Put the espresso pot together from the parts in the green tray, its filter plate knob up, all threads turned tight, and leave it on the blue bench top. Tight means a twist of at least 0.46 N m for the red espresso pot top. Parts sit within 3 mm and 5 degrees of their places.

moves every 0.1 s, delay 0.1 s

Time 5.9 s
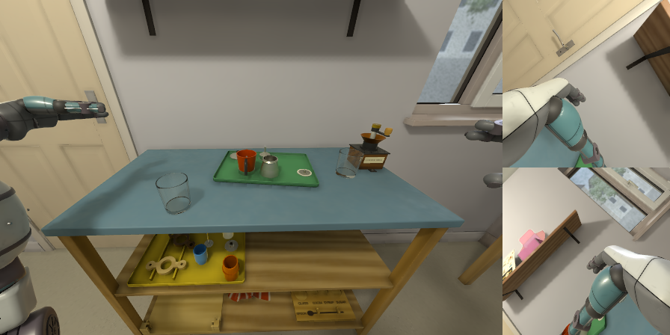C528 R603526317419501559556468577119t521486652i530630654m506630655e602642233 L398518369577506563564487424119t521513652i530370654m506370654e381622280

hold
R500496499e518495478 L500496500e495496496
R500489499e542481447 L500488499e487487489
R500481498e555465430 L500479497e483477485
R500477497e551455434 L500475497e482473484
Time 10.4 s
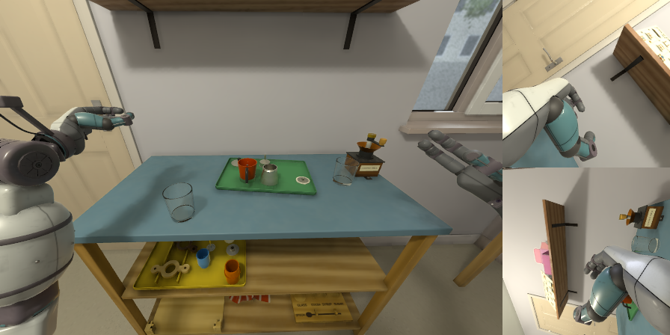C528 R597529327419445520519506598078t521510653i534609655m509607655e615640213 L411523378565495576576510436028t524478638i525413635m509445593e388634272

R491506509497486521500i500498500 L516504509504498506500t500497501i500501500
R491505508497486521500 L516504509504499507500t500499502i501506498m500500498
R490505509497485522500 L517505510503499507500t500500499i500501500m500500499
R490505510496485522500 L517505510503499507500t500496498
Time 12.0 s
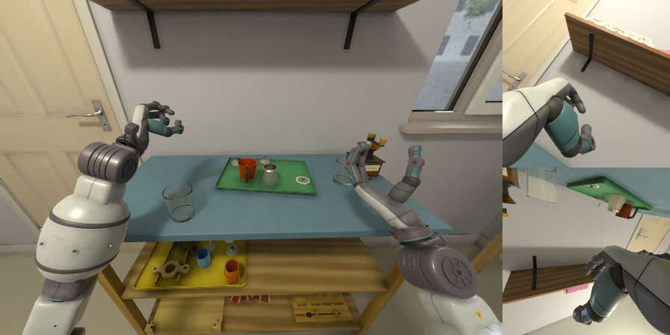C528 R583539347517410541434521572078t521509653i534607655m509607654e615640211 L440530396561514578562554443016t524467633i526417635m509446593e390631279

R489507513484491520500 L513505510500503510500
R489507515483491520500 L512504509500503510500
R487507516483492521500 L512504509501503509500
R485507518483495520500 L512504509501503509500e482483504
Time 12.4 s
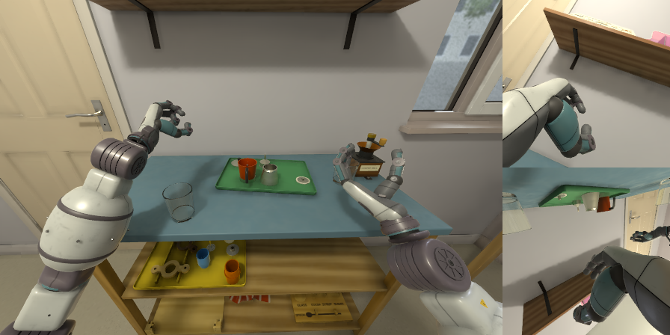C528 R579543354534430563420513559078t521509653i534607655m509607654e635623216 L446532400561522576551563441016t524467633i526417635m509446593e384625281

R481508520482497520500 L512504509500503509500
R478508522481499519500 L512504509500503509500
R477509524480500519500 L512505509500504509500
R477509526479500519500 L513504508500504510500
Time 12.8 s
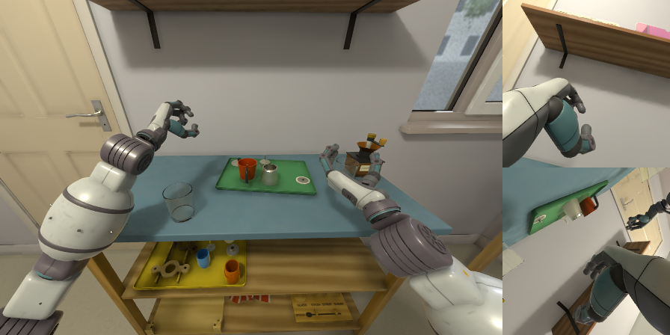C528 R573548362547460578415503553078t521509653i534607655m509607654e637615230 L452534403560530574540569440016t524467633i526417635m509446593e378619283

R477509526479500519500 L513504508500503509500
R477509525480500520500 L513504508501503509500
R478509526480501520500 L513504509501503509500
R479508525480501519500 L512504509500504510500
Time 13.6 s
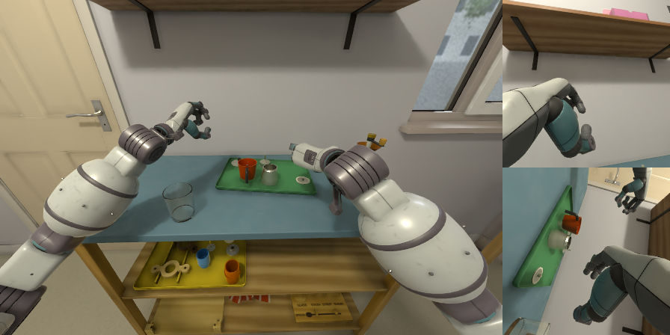C528 R554559384551535578419489558078t521509653i534607655m509607654e615609270 L462539411556545569514577438016t524467633i526417635m509446593e369603291

R466511531483513517500 L512504509500503509500
R464512531483515516500e450479544 L513504508500504509500
R464512530483515516500e467463540 L513503508501504509500
R466511531484515516500e480452537 L513504509501503509500
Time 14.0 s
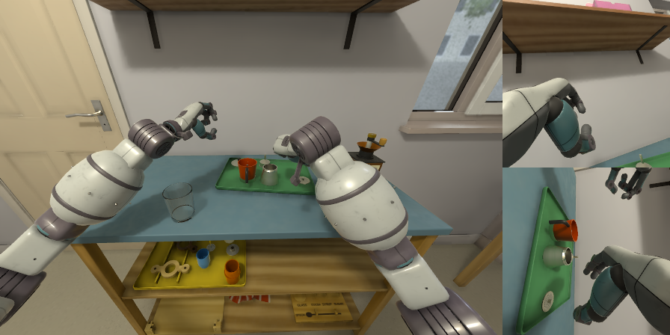C528 R540565395551565557434488574078t521509653i534607655m509607654e594604288 L468541414553553567500578438016t524467633i526417635m509446593e368595295

R469511531484516516500e477454533 L514504508500503509500
R472511530485514514500e475460528 L512504508500503509500
R475509526488512513500e473469522 L510502507500503508500
R482507519492509510500e477482514 L507502505500502505500
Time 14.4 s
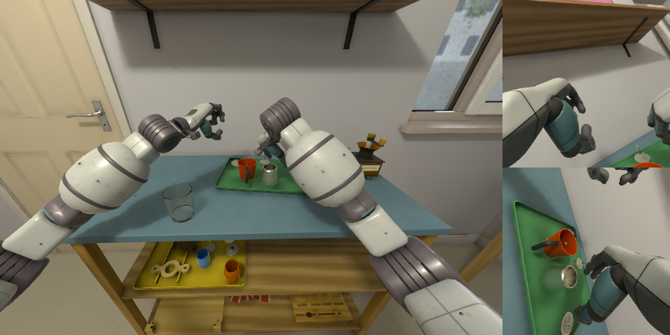C528 R526571406545585527454496589078t521509653i534607655m509607654e583585303 L473543418548559565487578439016t524467633i526417635m509446593e368589300

R489505512495506507500 L505501502500501503500
R496503506 L503501500
hold
hold
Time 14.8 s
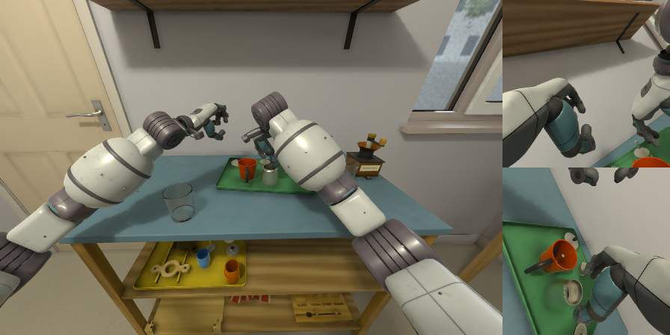C528 R520573411538591515463500593078t521509653i534607655m509607654e575580307 L475544419545562564482577439016t524467633i526417635m509446593e369586302

hold
R500502500500500500500
R500505500
R501510500
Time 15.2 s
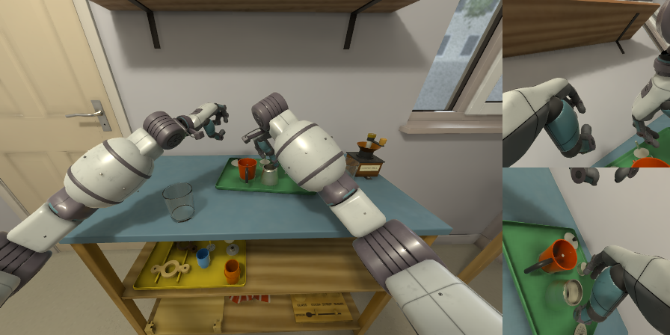C528 R520574411538591515463500593078t521509653i534607655m509607654e575580307 L475544419546562564482577439016t524467633i526417635m509446593e369587302

R501514500
R501517500
R501518500
R501517500
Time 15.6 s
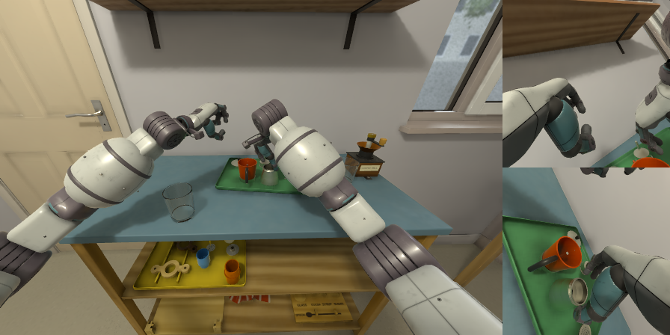C528 R520579411538591515463500593078t521509653i534607655m509607654e576583305 L475544419546562564482577439016t524467633i526417635m509446593e369587302

R500513500
R499508500
R500505500
hold
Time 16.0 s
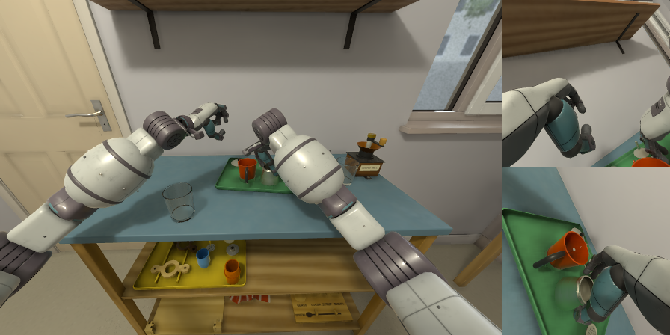C528 R520584411538591515463500593078t521509653i534607655m509607654e576587304 L475544419546562564482577439016t524467633i526417635m509446593e369587302

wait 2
Rt500502500i500499500m500498500
Rt500505500i500496500m500495500
hold
Rt500505500i500496500m500495500
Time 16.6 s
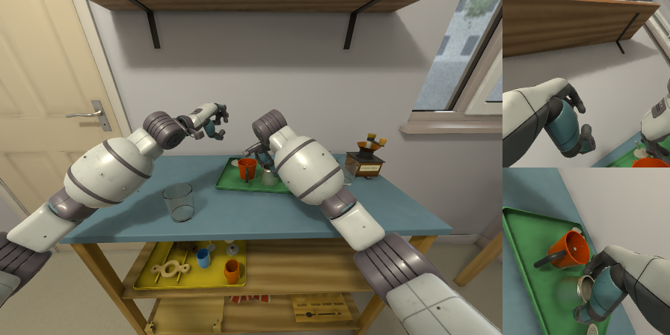C528 R520585411538591515463500593075t522511653i534606655m509605655e576587304 L475544419546562564482577439016t524467633i526417635m509446593e369587302

Rt500504500i500495500m500495500
Rt500504500i500495500m500495500
Rt500504500i500495500m500495500
Rt500504500i500495500m500495500
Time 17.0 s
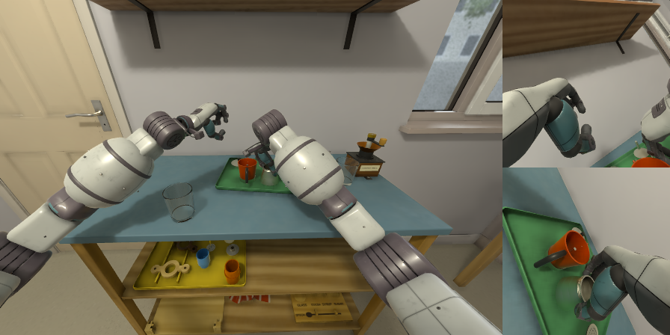C528 R520585411538591515463500593063t522516653i534600655m509599655e576587304 L475544419546562564482577439016t524467633i526417635m509446593e369587302

Rt500504500i500495500m500495500
Rt500499500i500499500m500495500
Rt500505499i500498499m500498499
Rt501513498i499495499m500496498
R500500499t501520498i499492499m500494498 L501500501
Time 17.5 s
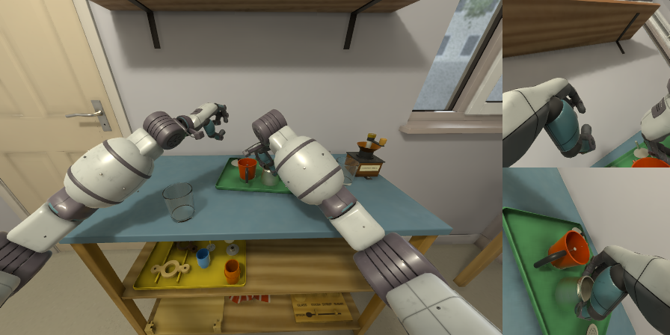C528 R520585411538591515463500593057t522518653i534596654m509594655e576587304 L475544419546562564482577439016t524467633i526417635m509446593e369587302

R501497499t501518498m500493498 L504502503500502503500
R503494498500499500500t501518498i499490499m500491498 L508506506501504506500
R512490494500498500500 L514510510501507510500
R522487489500497500500 L521516514500511514500
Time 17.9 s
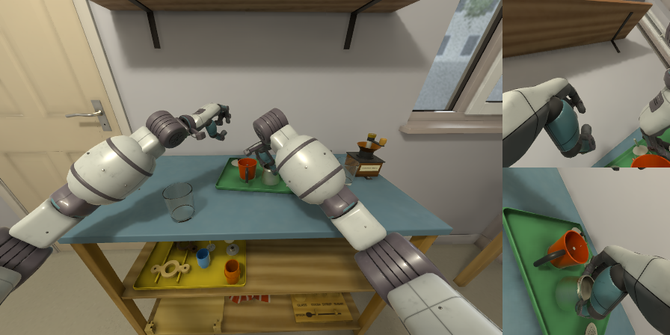C528 R521584411538591515462500593055t522521653i533596655m509595654e577587304 L478546421544564563475576440016t524467633i526417635m509446593e370585303

R534485484500496500500e533499490 L526518518501514518500
R543487480500494500500e550491485 L529522521501516520500
R548489478500493500500e555492480 L530523522501517521500
R550490477499493500500e549498477 L531523522501517522500
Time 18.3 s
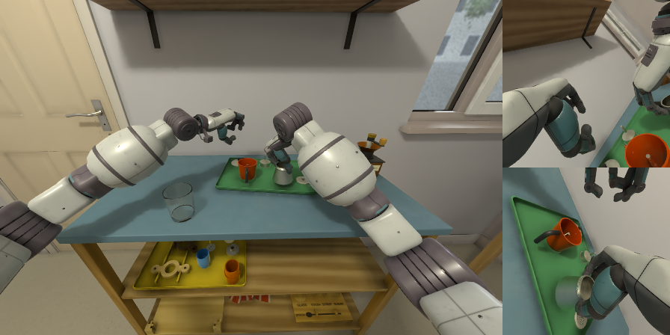C528 R536578404537591519456500590055t522520653i533596655m509594654e590586300 L488555428538574555445566449016t524467633i526417635m509446593e373573311

R550493476499493500500e542505475 L532525522501517522500
R550494476499493500500e541505473 L533525522501518522500
R553495475499493501500 L532525522501518522500
R554496475499493501500 L532524521501517522500
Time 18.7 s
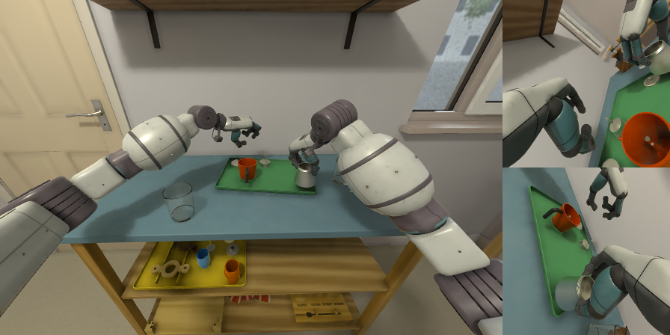C528 R556575394535591523446500584055t522520653i533596655m509594654e610586289 L501566438526584549416545468016t524467633i526417635m509446593e388565324

R552500476499494500500 L532524520502517522500
R548503477499494500500 L531523520502517521500
R543508479499494500500 L528522519501515520500
R540511481500495500500 L524520516501512517500
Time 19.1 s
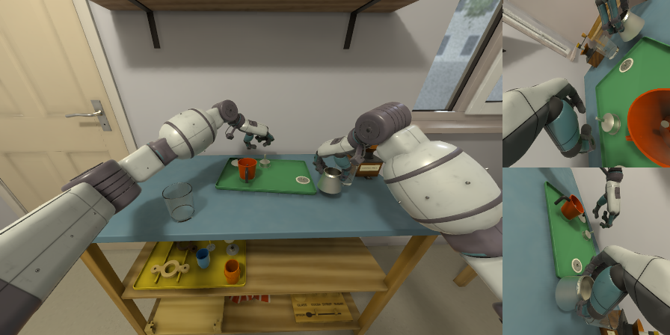C528 R577576385532591525438500579055t522520653i533596655m509594654e625589276 L513576446511588545402517492016t524467633i526417635m509446593e412560335

R536513483500495500500 L518514511501509513500
R531512485499496500500 L510508507501506508500
R521508489499497500500 L504502503501503504500
R512505493 L500501501
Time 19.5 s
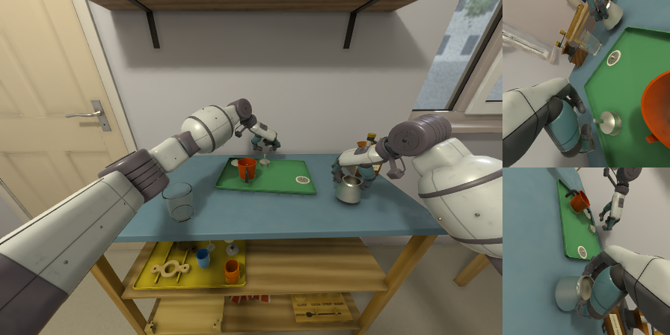C528 R592581378531591527433500575055t522520653i533596655m509594654e634592263 L519581451503589545400501504016t524467633i526417635m509446593e430554340

R505501497
hold
hold
hold
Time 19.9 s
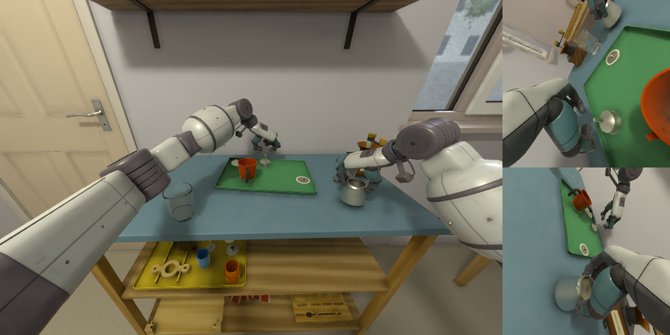C528 R594582377530591527433500574055t522520653i533596655m509594654e637592260 L520581451502589546400500504016t524467633i526417635m509446593e431554340

R499500500 L500503500
R499502500 L500506500500499500500e498499500
R500504500 L500513500
R500506500 L500516500
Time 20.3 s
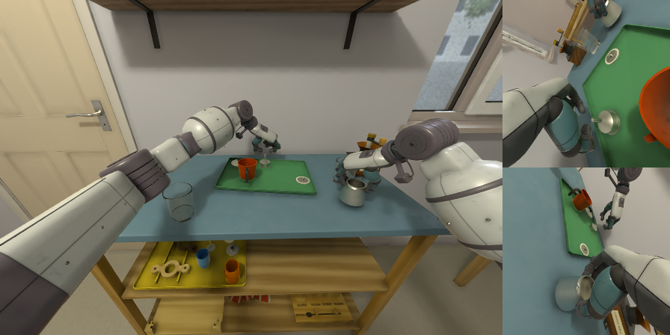C528 R594583377530591527433500574055t522520653i533596655m509594654e637593260 L520583451502589546400500503016t524467633i526417635m509446593e431554340

R500507500 L500520499499500500500
R500507500 L500516500
R500505499 L500512500
R500503499 L500506500
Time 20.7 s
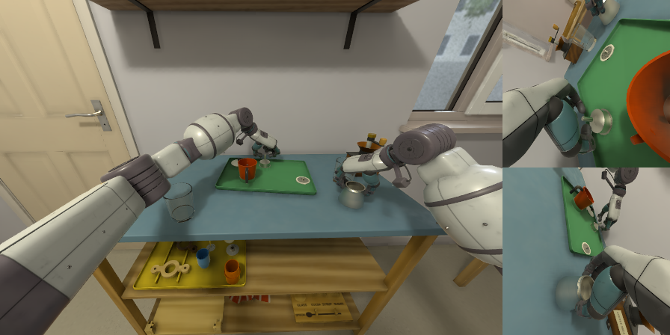C528 R594586377531591527433500574055t522520653i533596654m509594654e637594259 L520591451502589545400500503016t524467633i526417635m509446593e430557340

Rt500518497i500491499 L500502500
hold
hold
R500501500
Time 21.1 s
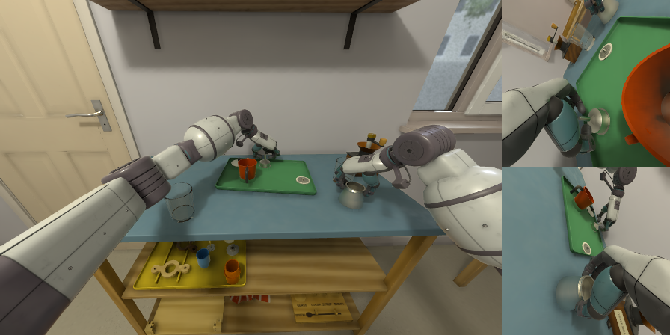C528 R594586377530591527433500574054t522520653i535595654m509594654e637594259 L520592451502589545400500503016t524467633i526417635m509446593e430559340

R500501500t500513498i499493499m500493498 Lt500499500i500501500
Rt500504500i500498500m500498500 Lt500495500i500504500
Rt500499500i500501500m500501500
Li500504500
Ri500501500m500501500 Li500504500
Rt500499500i500501500m500501500 Lt500499500i500504500
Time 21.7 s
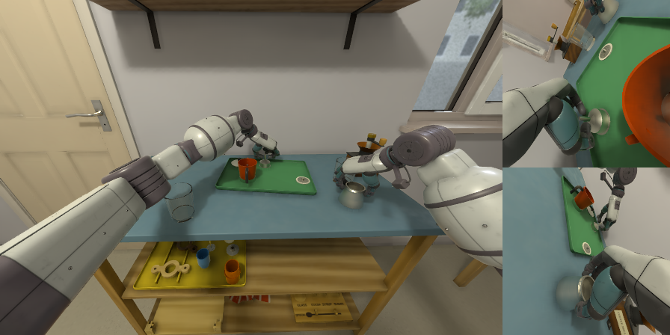C528 R594586377530591527433500574058t521518653i535597655m509596654e637594259 L520592451502589545400500503009t524462633i526421635m509446593e430558340

Rt500497500i500503500m500503500 Lt500499500i501504500
Rt500493500i499507500m500507500 Lt500498500i500504500
Rt500491500i499510500m500510500 Lt500497500i500504500
R500500500i499507500 Lt500496500i500504500
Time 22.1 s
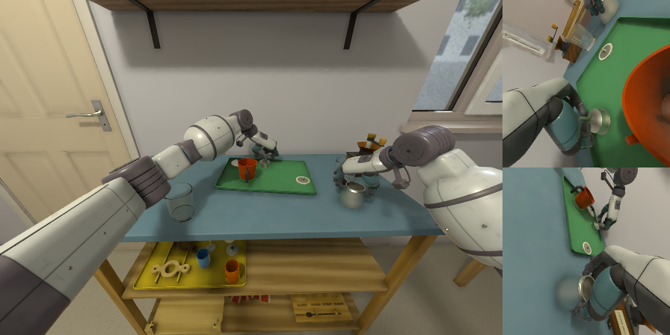C528 R594586377531591527433500574067t521514653i534602655m509601655e637594259 L520592451502589545400500503005t524461633i527426635m509446593e430558340

Lt500496500i501505500
Lt500496500i501505500
Lt500501500i500500501
Lt500499499i500501499m500500499
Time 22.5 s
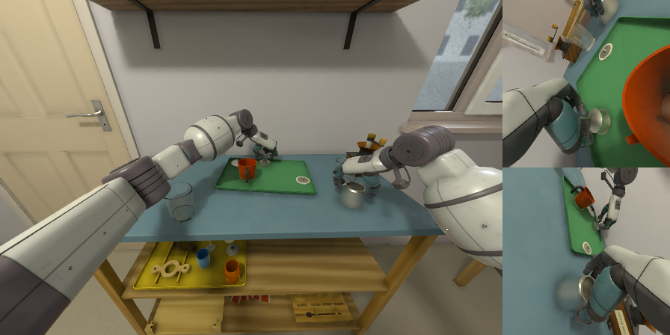C528 R594586377531591527433500574078t521509653i534607655m509607655e637594259 L520592451502589545400500503000t524457634i527430636m509446593e430558340

Lt501496497i501503497m500501496
Lt501493497i501506497
L500499500m500500496
R500497500 L500497499t501494498m500500496
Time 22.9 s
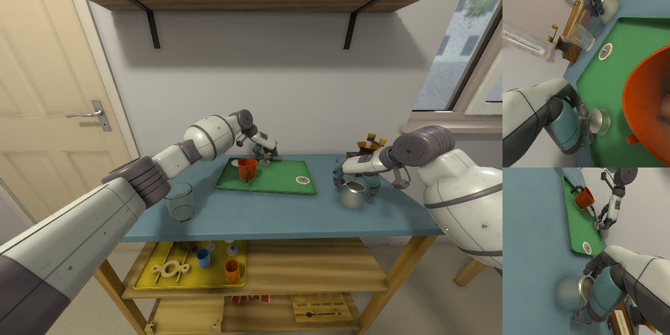C528 R594586377531591527433500574078t521509653i534607655m509607655e637594259 L520592451502589545400500503000t524456632i528431634m509446589e430558340

R500493500 L502494498499499500500t501494498i501506498m500500496
R500486500501499500500 L506490495496498500500i501506497m500500496
R500482500 L511488491492497499500t501494498m500500496
R501481498504497501500 L519487485487496498500
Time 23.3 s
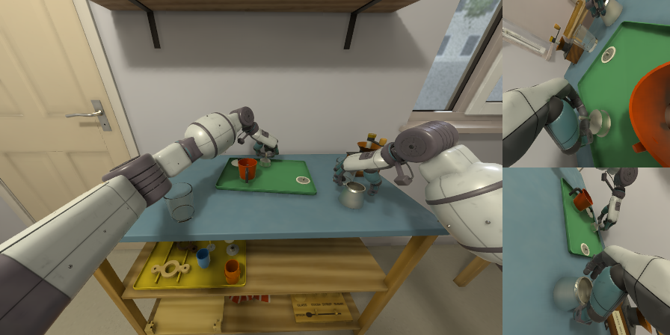C528 R594583377530591528432500573078t521509653i534607655m509607655e637593259 L521589449501591542400501501000t524456633i527431635m509446584e431557340

R500483497507495502500 L525487480483494498500m500500496
R501488496511492502500 L528487478481494497500
R501490495514490503500 L528489477481493497500e526486503
R502494494517488504500 L528490476480493497500m500499498
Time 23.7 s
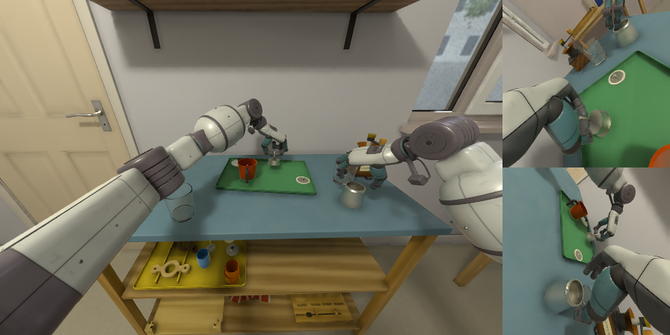C528 R594576377525588541426490567078t521509653i534607655m509607655e638593257 L531584440503598519400504493000t524456633i527431635m509446580e440553341

R501495494519487504500 L530489476479493497500
R502497495519487504500 L530491475478493497500
R501497496518487504500 L530491476478493497500
R502497496518488504500 L528491476479493497500
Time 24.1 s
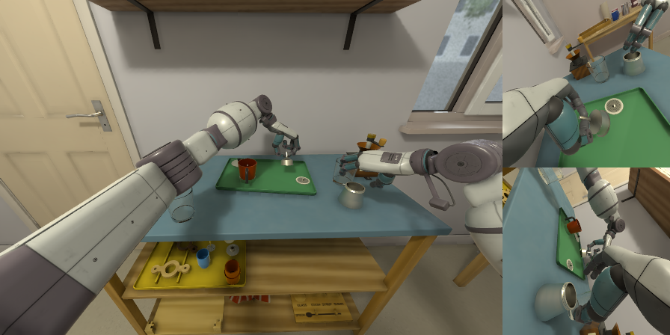C528 R593573375511575566417470547078t521509653i534607655m509607655e641602244 L544580429507599489402504481000t524456633i527431635m509445579e452549342

R501497496518488504500 L527492477480493497500
R501497496518488504500 L528492476480493497500
R501498497518487504500 L529492475479493497500
R502498498518487504500 L530493475479493497500
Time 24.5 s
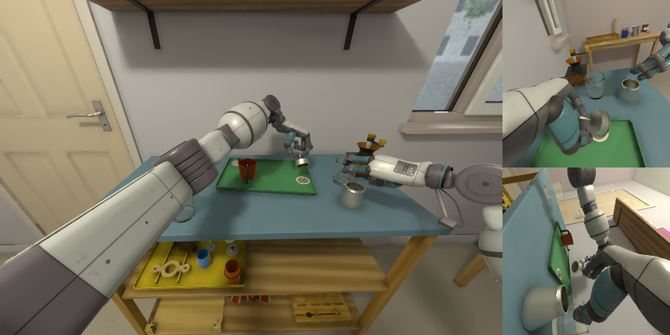C528 R593571374494556583413456523078t521509653i534607655m509607655e640610235 L556576417514591462405502470000t524456633i527431635m509445579e463548341

R502498499519487504500 L529493475479493497500e514504498
R502499499519487504500 L527494476479493497500e510507498
R500500499519487504500 L526495476480493497500e507513498
R500501500518488503500 L527497475480493496500e505519498
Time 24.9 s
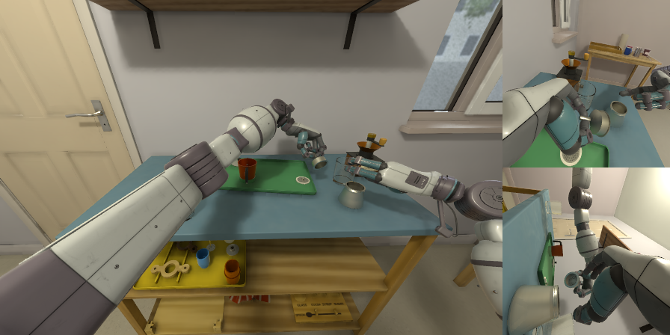C528 R593568373474531592414449493078t521509653i534607655m509607655e631621234 L568572406522575438408495461000t524456633i527431635m509445579e469549340

R500502500517489503500 L528499475479493496500e502521497
R500503500515489503500 L525499478481494497500
R500503501514490503500 L521500481484495497500
R500501501511492502500 L515498486489496498500
